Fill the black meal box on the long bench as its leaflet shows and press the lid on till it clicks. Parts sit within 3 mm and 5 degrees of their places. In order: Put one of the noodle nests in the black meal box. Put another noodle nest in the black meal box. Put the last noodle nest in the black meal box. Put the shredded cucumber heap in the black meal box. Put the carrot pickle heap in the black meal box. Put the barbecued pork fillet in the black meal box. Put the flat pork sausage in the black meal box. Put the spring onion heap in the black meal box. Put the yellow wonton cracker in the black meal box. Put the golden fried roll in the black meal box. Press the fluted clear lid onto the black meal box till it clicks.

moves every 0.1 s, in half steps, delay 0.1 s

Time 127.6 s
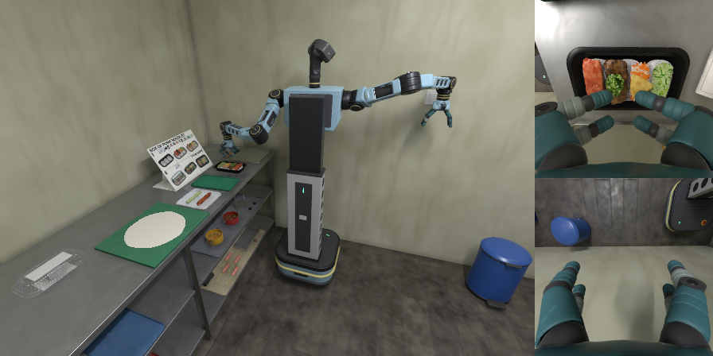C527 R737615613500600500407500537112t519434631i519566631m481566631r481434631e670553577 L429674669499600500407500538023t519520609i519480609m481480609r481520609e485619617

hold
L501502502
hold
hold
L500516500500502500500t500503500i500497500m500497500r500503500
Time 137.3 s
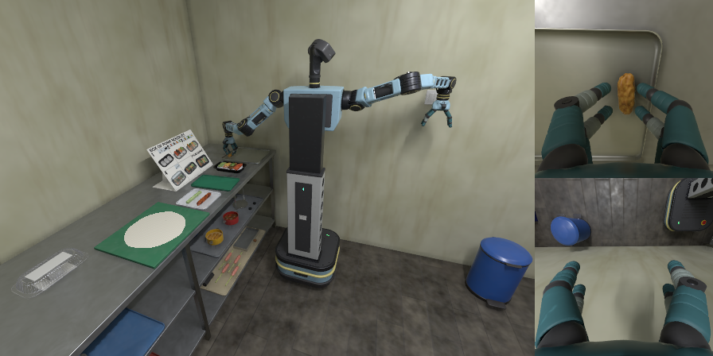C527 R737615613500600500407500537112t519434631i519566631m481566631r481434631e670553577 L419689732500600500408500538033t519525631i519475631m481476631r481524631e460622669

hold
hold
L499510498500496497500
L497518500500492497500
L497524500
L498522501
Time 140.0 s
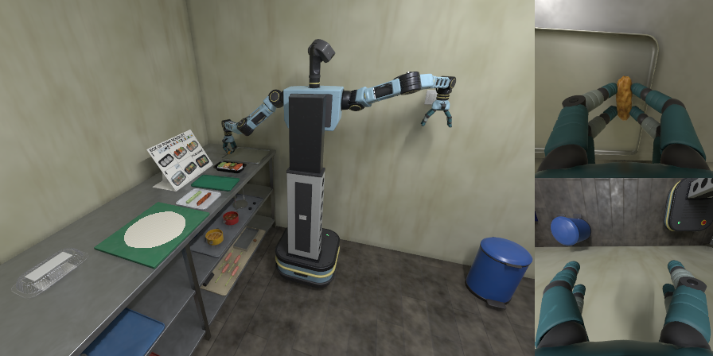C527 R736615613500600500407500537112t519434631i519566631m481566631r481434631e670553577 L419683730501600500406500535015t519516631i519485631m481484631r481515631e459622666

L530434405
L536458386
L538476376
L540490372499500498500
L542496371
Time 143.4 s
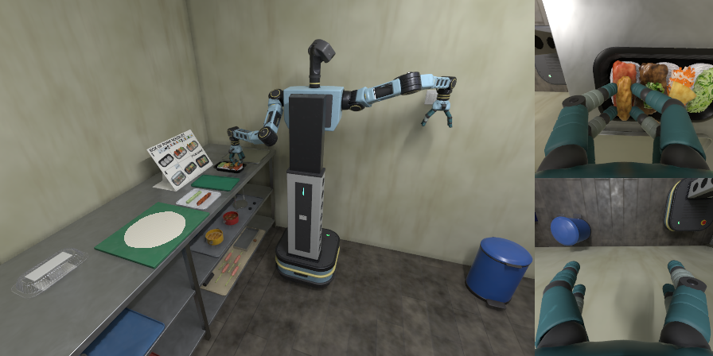C527 R737615613500600500407500537112t519434631i519566631m481566631r481434631e670553577 L441684665502600500407501537015t519516631i519485631m481484631r481515631e496622614

L498508501t500501500i500499500m500499500r500501500
Lt500504500i500497500m500497500r500503500
Lt500504500i500496500m500496500r500504500
Lt500503500
Li500497500m500497500r500503500
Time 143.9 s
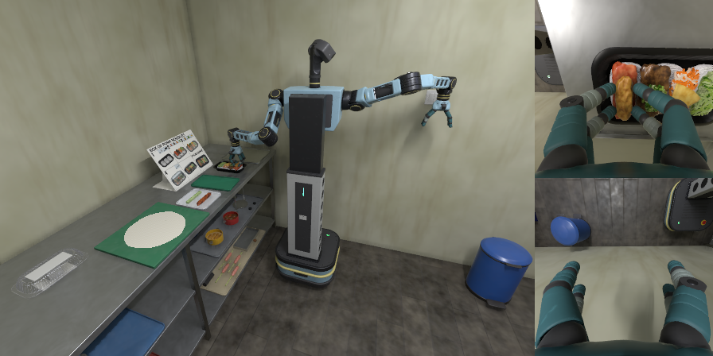C527 R737615613500600500407500537112t519434631i519566631m481566631r481434631e670553577 L440685665501600500407501537022t519520631i519482631m481481631r481519631e496622614

Li500497500
hold
Lm500499500r500501500
hold
Lt500501500
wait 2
L498480501
L498458501
L498434501498500501500
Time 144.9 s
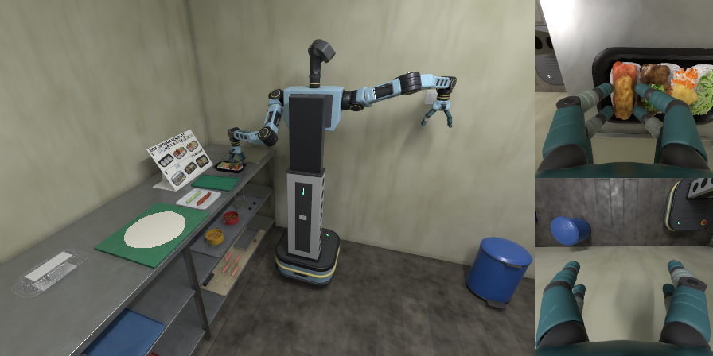C527 R737615613500600500407500537112t519434631i519566631m481566631r481434631e670553577 L440682665501600500407501537027t519522631i519478631m481479631r481521631e496622614

L500420503500500503500
L500422503e493484491
L500432503
L498456501
hold
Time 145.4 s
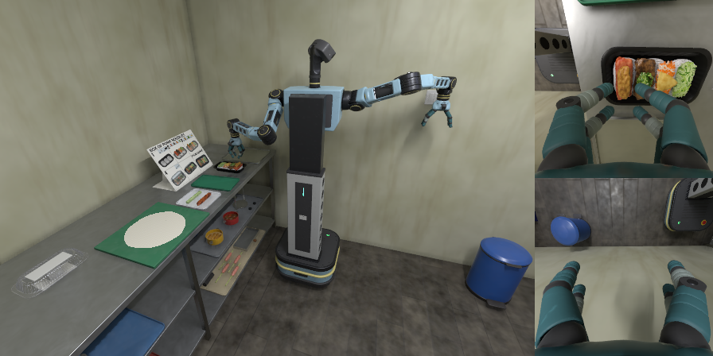C527 R737615613500600500407500537112t519434631i519566631m481566631r481434631e670553577 L441668665499600500407499537027t519522631i519478631m481479631r481521631e495618612

hold
hold
hold
hold
B498501500
B493502501
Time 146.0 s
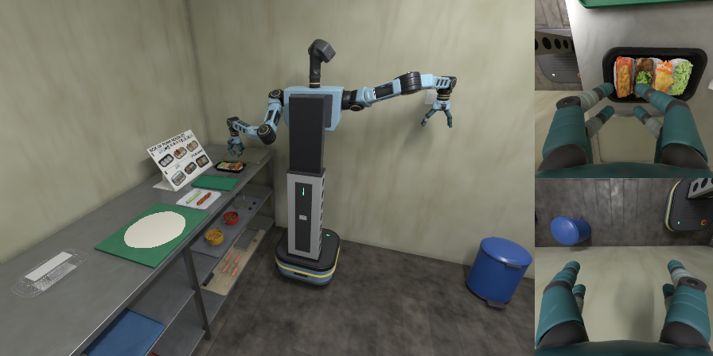C527 R737615613500600500407500537112t519434631i519566631m481566631r481434631e669553577 L440667665500600500407500537027t519522631i519478631m481479631r481521631e494618611

B488502502
B484503502
L498500497 B479505502
B475506503
B470507504
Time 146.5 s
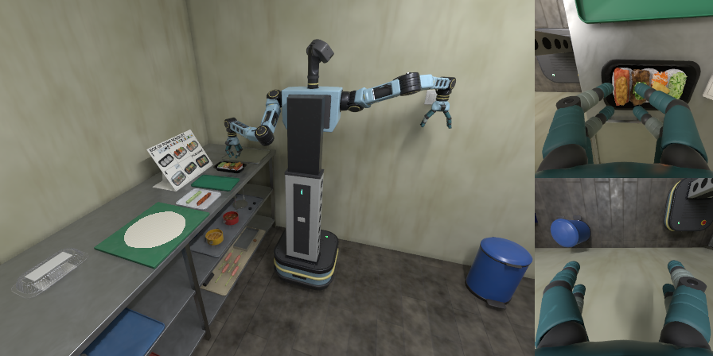C527 R732615607500600500407500537112t519434631i519566631m481566631r481434631e664553570 L436667657500600500407500537027t519522631i519478631m481479631r481521631e488618603

B466508504
B462509505
B458509505
B454510506
B451511506
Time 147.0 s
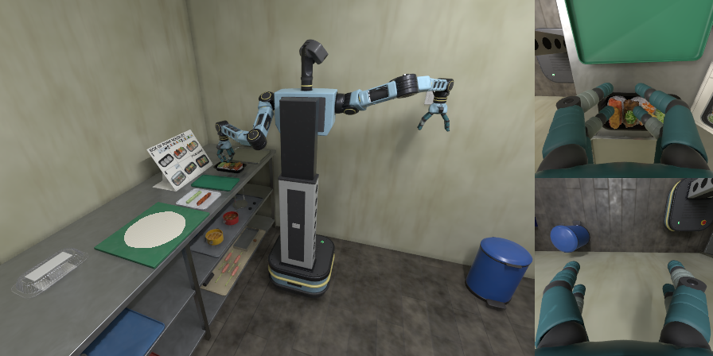C527 R722615595500600500406500535112t519434631i519566631m481566631r481434631e655553558 L425667640500600500406500535027t519522631i519478631m481479631r481521631e479618588

B448512506
B445513507
B442513507
B440513507
B438514508
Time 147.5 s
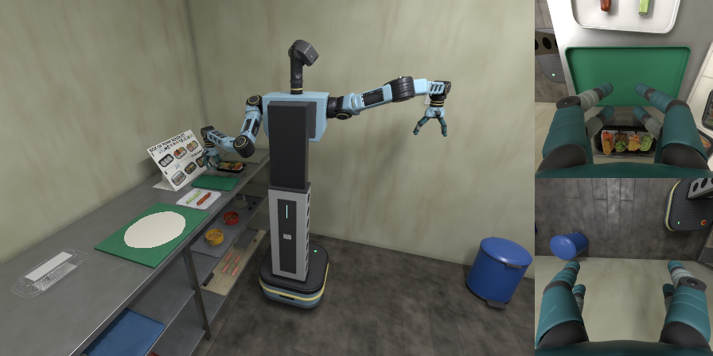C527 R704615572500600500405500533112t519434631i519566631m481566631r481434631e637553530 L406667609500600500405500532027t519522631i519478631m481479631r481521631e460618555

B436515508
B435515508
B434515508
B433515509
B432515509
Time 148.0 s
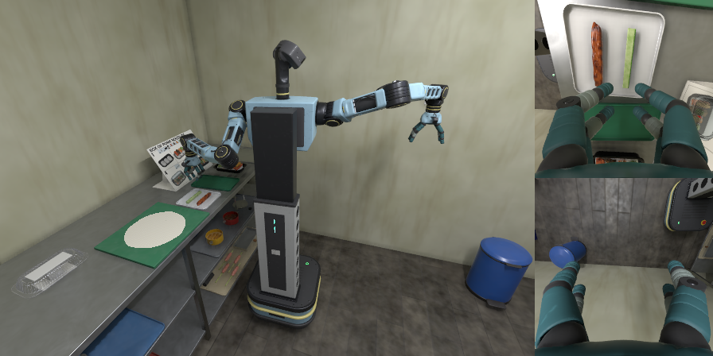C527 R685615546500600500405500530112t519434631i519566631m481566631r481434631e619553502 L386667574500600500404500530027t519522631i519478631m481479631r481521631e442618522

B432515509
B432515508
B433515508
B434515508
B436514508
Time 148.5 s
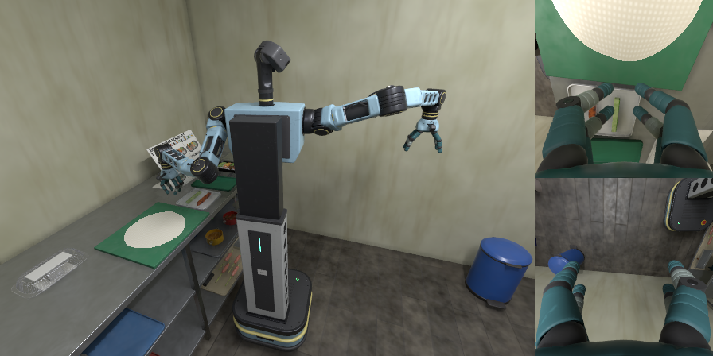C527 R666615519500600500404500527112t519434631i519566631m481566631r481434631e602553473 L366667537500600500404500526027t519522631i519478631m481479631r481521631e424618487

B437514508
B439514508
B441514507
B444513507
B447512507
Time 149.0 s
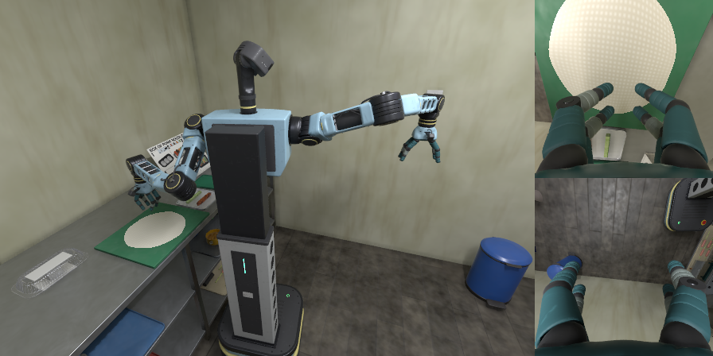C527 R650615493500600500403500524112t519434631i519566631m481566631r481434631e587553446 L350667503500600500403500524027t519522631i519478631m481479631r481521631e409618455

B450511506
B453511505
B456510505
B460509505
B464508505
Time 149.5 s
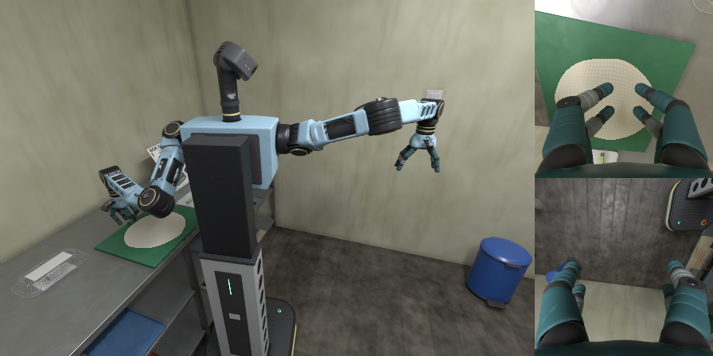C527 R638615473500600500402500522112t519434631i519566631m481566631r481434631e577553426 L337667476500600500402500521027t519522631i519478631m481479631r481521631e398618430

B469507504
B473506503
B478505503
B482504503
B486503502
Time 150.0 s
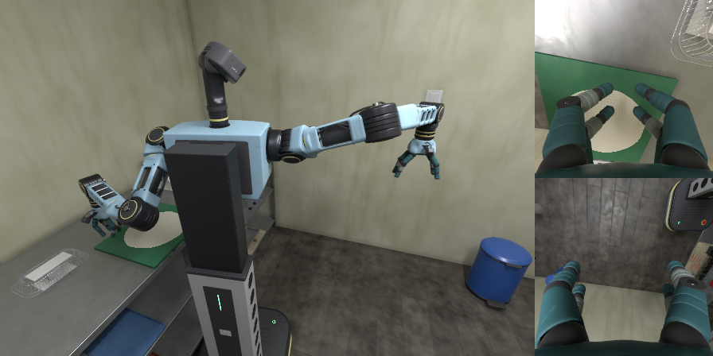C527 R631615462500600500402500520112t519434631i519566631m481566631r481434631e571553415 L331667460500600500402500520027t519522631i519478631m481479631r481521631e393618417

B491502501
hold
hold
hold
hold
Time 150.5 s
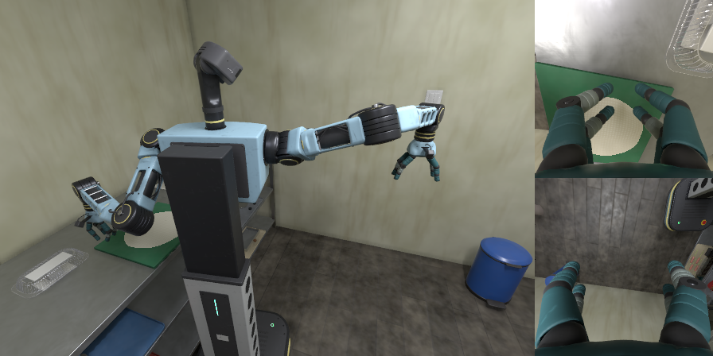C527 R630615459500600500402500520112t519434631i519566631m481566631r481434631e570553413 L329667457500600500402500520027t519522631i519478631m481479631r481521631e392618414

hold
L476504488500502500500
L450504478500506500500
L419506464500508500500
L399508455500510500500t500506500i500494500m500494500r500507500e439506520
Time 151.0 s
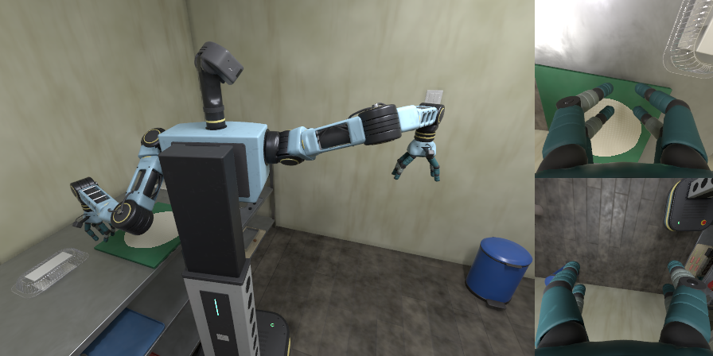C527 R630615459500600500402500520112t519434631i519566631m481566631r481434631e570553412 L325667455500600500402500522027t519522631i519478631m481479631r481521631e387617415

L383510447500512500500t500518500i500482500m500482500r500518500e430506527
L379512445500514500500t500528500i500471500m500471500r500529500e422498530
L375512443498514501500t500534500i500464500m500464500r500536500e417486530
L377512443500512503500t500526499i500471499m500471499r500529499e414490539
L384512446498512504500t500515499i500482499r500518499e418488544
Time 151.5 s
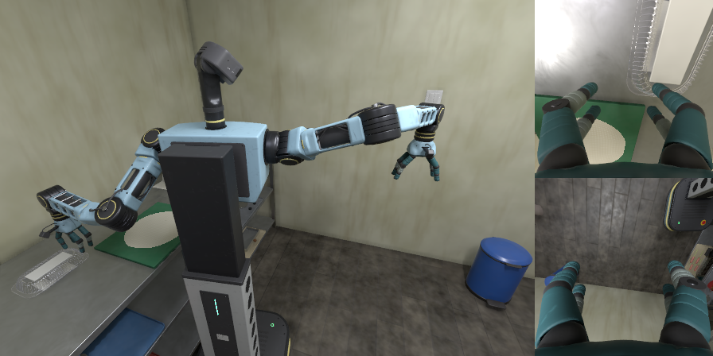C527 R630615460500600500402500520112t519434631i519566631m481566631r481434631e570553413 L301669444502600501405501530094t519556632i519446632m481446632r481554632e371616421

L398514453498512504500m500492499e424482542
L415518462498510504500t500502500e434478539
L437518471
L461514482497504502500
L480508490
